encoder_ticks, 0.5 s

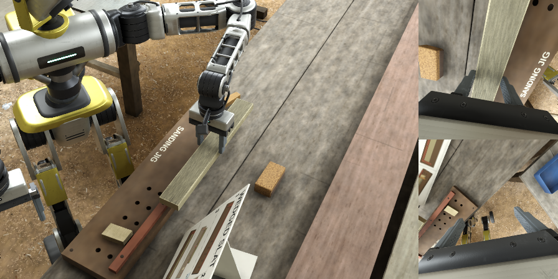R joints 113 41 -99 80 -74 99 -141, 504 -237 1057, 0 0 -100, 0 -100 0, 110. L joints 99 72 -105 121 89 -83 -8, 363 295 900, 0 1 -100, -84 -54 -1, 56. Torso joints 376. Base. Camera 1164 -173 1848, -61 35 -71, 49 87 1
3328,2512,919,2959,1203,3169,444,110,3180,2862,854,3430,3061,1098,1959,56,376,0,0,2048

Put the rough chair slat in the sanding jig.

3334,2510,922,2955,1206,3175,444,110,3181,2689,840,3510,3062,1139,2202,46,371,0,0,2048
